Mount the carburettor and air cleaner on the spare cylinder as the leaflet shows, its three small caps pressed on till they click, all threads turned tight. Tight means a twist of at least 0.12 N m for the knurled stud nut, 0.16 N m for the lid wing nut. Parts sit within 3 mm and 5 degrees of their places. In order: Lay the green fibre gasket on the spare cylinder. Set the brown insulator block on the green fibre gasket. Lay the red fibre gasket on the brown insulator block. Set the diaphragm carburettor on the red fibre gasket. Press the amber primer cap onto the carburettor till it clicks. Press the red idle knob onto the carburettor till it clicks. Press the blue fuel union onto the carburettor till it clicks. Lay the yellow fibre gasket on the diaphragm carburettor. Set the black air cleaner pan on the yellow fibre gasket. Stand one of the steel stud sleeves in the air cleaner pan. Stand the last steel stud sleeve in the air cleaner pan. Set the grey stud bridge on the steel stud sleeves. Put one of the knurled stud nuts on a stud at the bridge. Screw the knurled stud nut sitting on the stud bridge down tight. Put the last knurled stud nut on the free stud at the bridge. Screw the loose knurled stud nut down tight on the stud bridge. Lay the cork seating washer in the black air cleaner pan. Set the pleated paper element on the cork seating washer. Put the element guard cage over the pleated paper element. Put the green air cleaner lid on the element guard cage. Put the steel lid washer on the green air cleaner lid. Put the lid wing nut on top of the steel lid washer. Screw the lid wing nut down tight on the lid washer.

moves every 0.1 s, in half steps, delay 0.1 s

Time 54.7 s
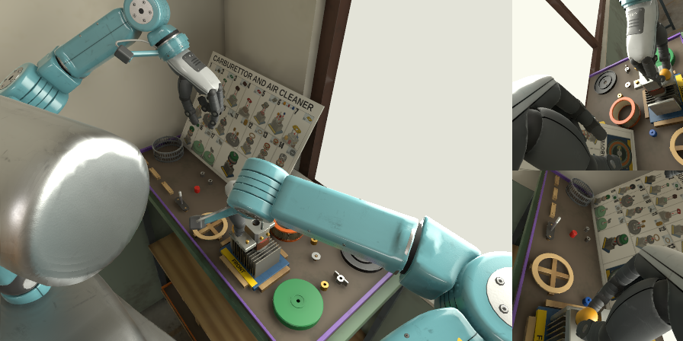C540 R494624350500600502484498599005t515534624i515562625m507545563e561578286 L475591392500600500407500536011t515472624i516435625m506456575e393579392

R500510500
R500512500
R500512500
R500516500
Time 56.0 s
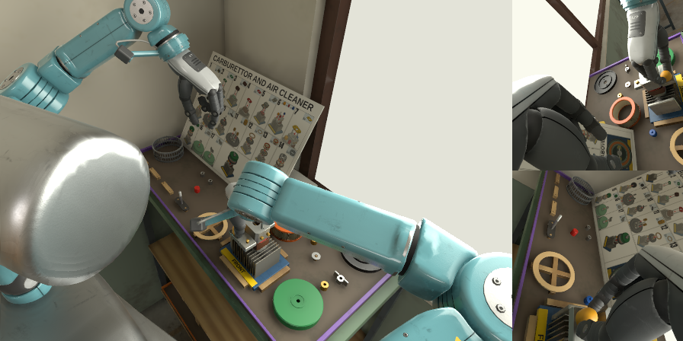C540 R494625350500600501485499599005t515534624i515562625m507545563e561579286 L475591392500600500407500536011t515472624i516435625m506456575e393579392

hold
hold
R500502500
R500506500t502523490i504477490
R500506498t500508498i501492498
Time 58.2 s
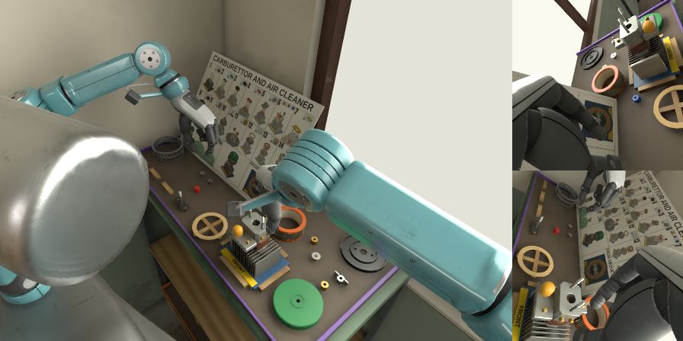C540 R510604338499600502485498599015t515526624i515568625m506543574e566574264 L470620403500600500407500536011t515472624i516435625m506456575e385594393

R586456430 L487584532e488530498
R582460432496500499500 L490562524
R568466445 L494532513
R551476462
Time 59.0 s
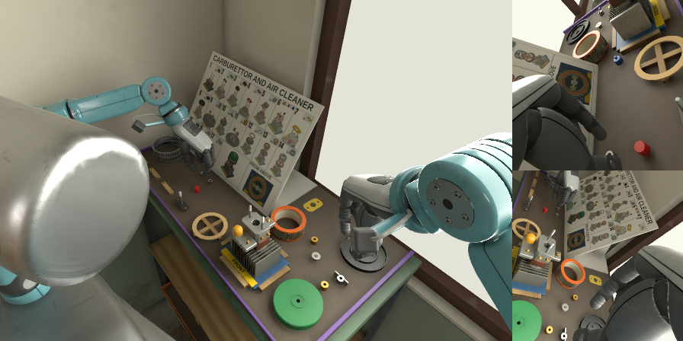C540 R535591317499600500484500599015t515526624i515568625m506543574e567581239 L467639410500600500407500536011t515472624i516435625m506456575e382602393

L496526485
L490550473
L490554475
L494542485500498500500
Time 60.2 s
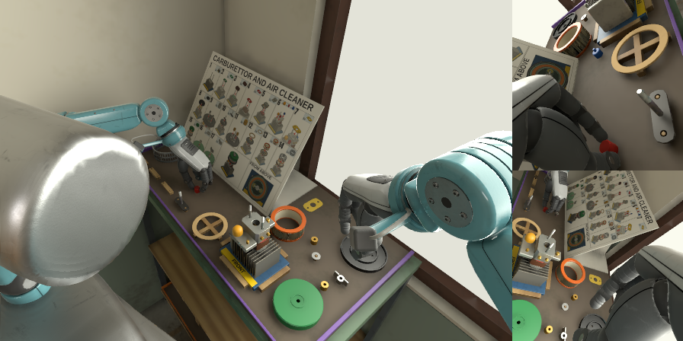C540 R535591318500600500484500599015t515526624i515568625m506543574e567581239 L465650406500600500406500535005t516468624i516438625m506456575e377607391

Lt500501500i500501500
Lt501489496i502512496m500500498
Lt503476490i504523489m500500497
Lt504467484i506531483
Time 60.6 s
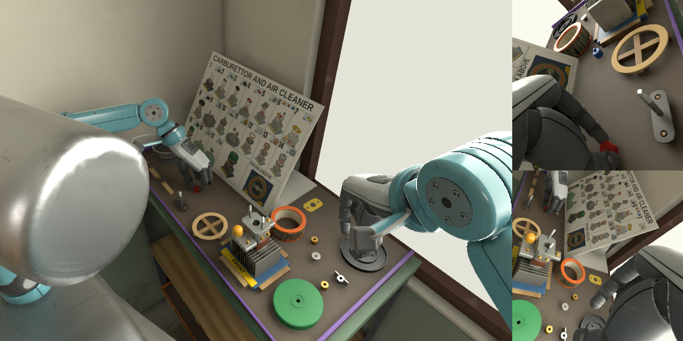C540 R535591318500600500484500599015t515526624i515568625m506543574e567581239 L465650406500600500406500535003t515466624i516441625m506456574e377607391

Lt505469486m500500497
Lm500500497
Lt514471487m500500497
Lt515470486i504528485m500500497
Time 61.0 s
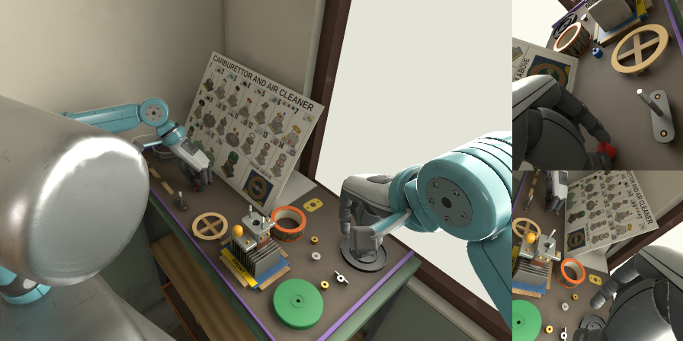C540 R535591318500600500484500599015t515526624i515568625m506543574e567581239 L465650406500600500406500535000t507464622i518444624m506456570e377607391

L500496498t516469485m500500497
L505474493500498500500
L511448482500496500500i505527486m500500497
L525430455500496500500
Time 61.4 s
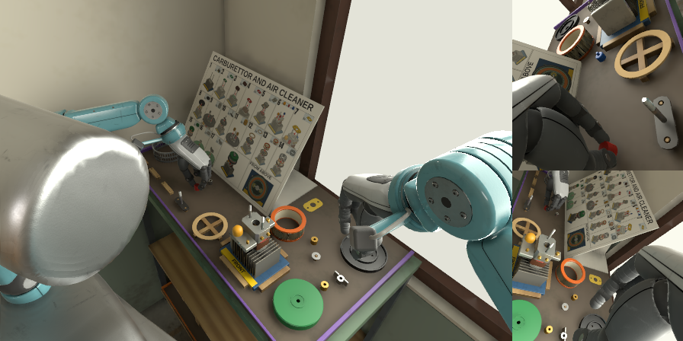C540 R535591318500600500485500599015t515526624i515568625m506543574e567581239 L466647405500600500406500534001t515465624i516443624m507456567e377606392

L537426429500494500500e517462505
L545430414500494500500t503469485m500499498e525458506
L548436409500496500500
L550440405500496500500
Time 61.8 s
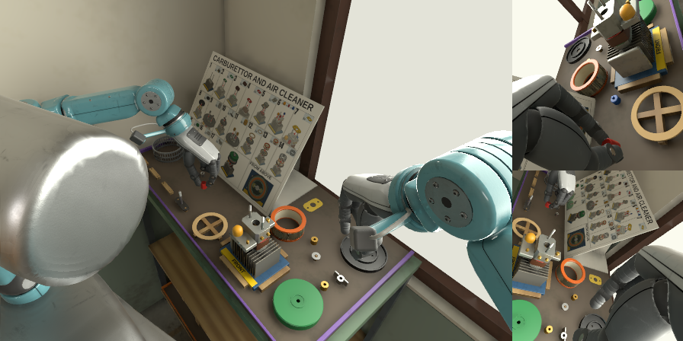C540 R535591318500600500485500599015t515526624i515568625m506543574e567581239 L474631389500600501405500530001t522465623i516442625m507456564e381598393

L552442405500494500500
L551444403t499469485i506529485m500500499
L551446403498496498500e568452493
L553452400500494498500
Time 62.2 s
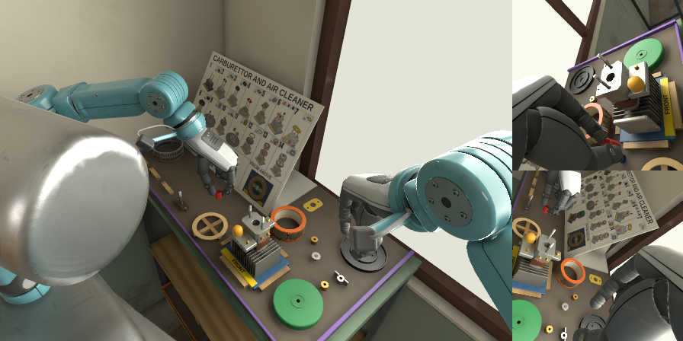C540 R535591318500600500485500599015t515526624i515568625m506543574e567581239 L485619368500600501404499527001t521465623i516442625m507455563e394590393

L553464398500492500500
L550496407500492500500t499476490i505524489
L544526422500492498500
L527542451500494498500t499473488i505527487
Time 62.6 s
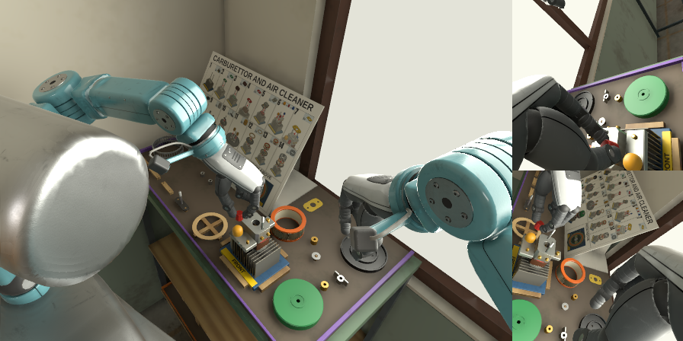C540 R535591317500600500485500599015t515526624i515568625m506543574e567581239 L497615348500600501402499522001t520465623i516442625m507455563e411581390

L509546478498496498500t500469485i506530484
L501530496t500472487i506527486
Lt499479492i504521491m500499499
L500500500t498487496i503514495
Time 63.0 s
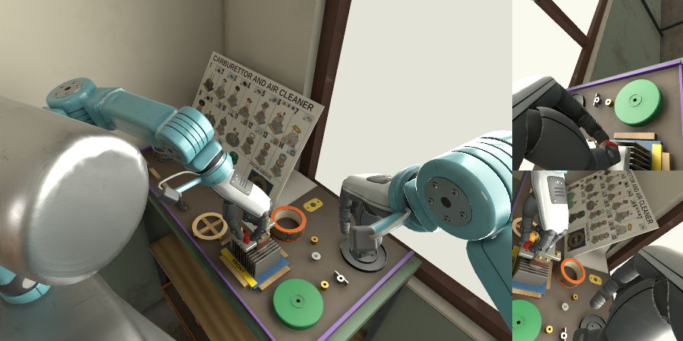C540 R535591318500600500484500599015t515526624i515568625m506543574e567581239 L499622343500600501402500519001t518465623i516442625m507455563e416584389

Li502513495
hold
L500504500502500500500m500501500
L500508500
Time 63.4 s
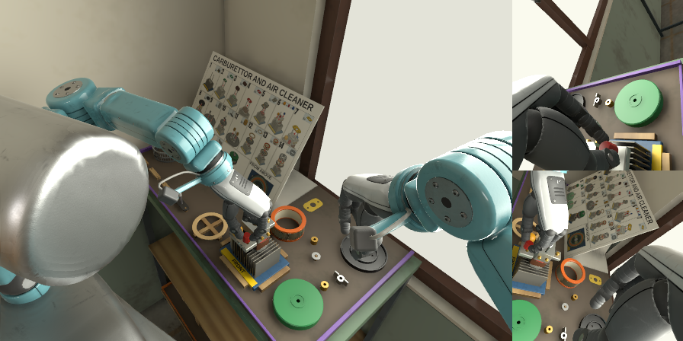C540 R535591318500600500484500599015t515526624i515568625m506543574e567581239 L499622343500600501402500519003t516466624i516442625m507454562e416584389

L500510500
L500512500e498498500
L500514500
L498514500t502483494i503515494m500500501
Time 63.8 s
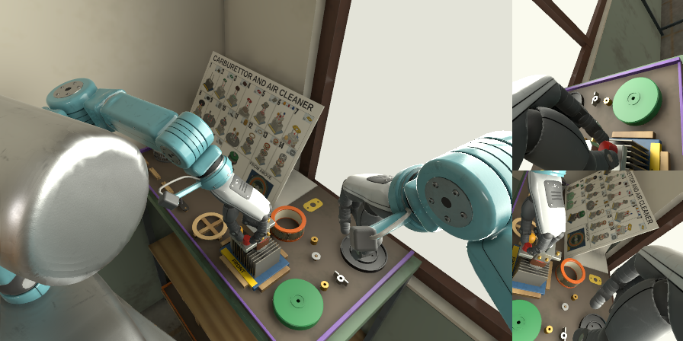C540 R535591318500600500485500599015t515526624i515568625m506543574e567581239 L499624343501600501402500519003t515466624i516442625m507455562e416584389

L500518502t502479492i503518493
L500522502t503476490i504520491
L500524502t503473488i504523489
L498522502t505471487i505526487
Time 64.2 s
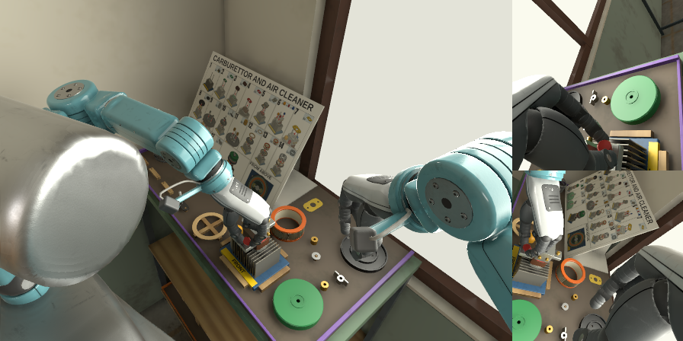C540 R535591317500600500485500599015t515526624i515568625m506543574e567581239 L499626343501600502402501519001t514465623i516443624m507455563e416585389

Lt506469485i506529485
hold
L501512504
L501504504
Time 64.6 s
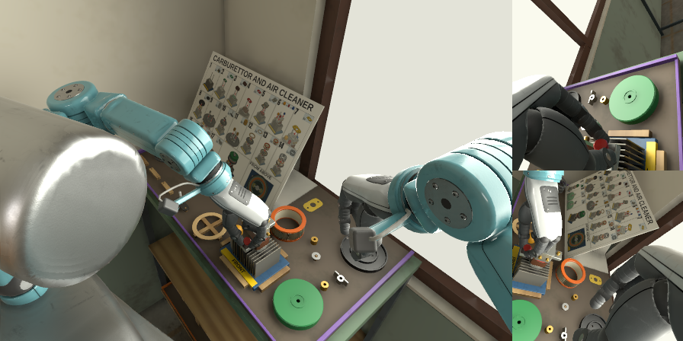C540 R535591317500600500485500599015t515526624i515568625m506543574e567581239 L499627343501600501402501519000t515464623i516443624m507455563e416586389

L501496506
L501488506502498500500t501477489
L501484506t497507504i499492504m499501511
L501486504t496503503i499496503
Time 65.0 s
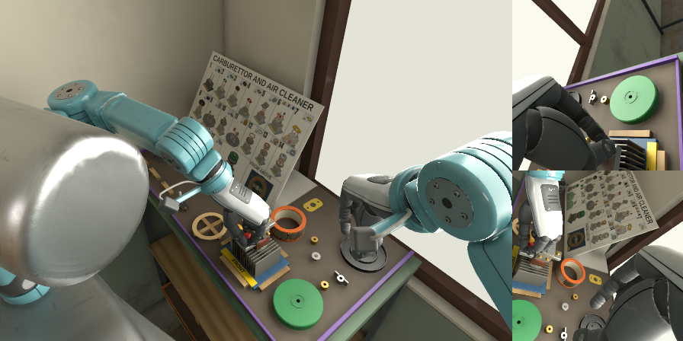C540 R535591317500600500485500599015t515526624i515568625m506543574e567581239 L499625343501600502402500519000t518457621i517450622m507455563e416585389

L500492502t497501503
Lt498497501i500503500
Lt500496499i501505499
Lt502482493i503519493m500500498
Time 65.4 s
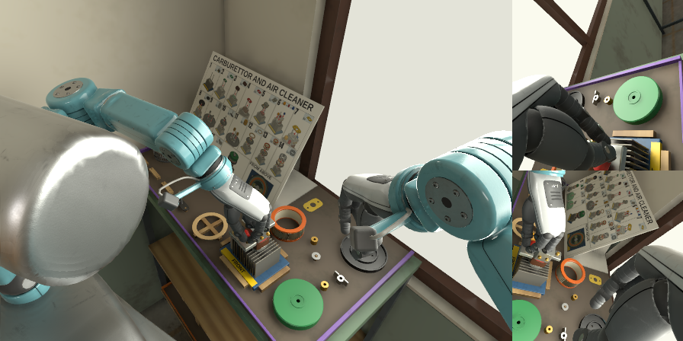C540 R535591318500600500484500599015t515526624i515568625m506543574e567581239 L499624343501600502402500519000t515459625i516446626m506456574e416584389

Lt504471485i506530484m501500497
Lt505468482i505532480
L500492500t504472485i501527484m500500497
L500478500t506482491i503519490m500500497
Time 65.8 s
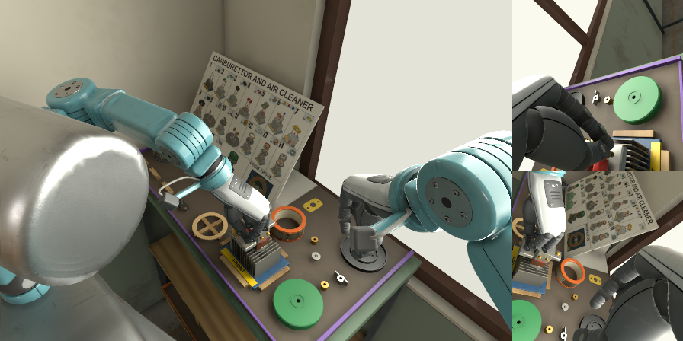C540 R535591318500600500484500599015t515526624i515568625m506543574e567581239 L499624343501600502402500519000t510453622i518453624m507456571e416584389

L498468500t506497499i501501500m500500497
L498464502t505504502i500493504m500500498
L495464507t505505502i501492504
L493466509t504513503i500486505m500500502
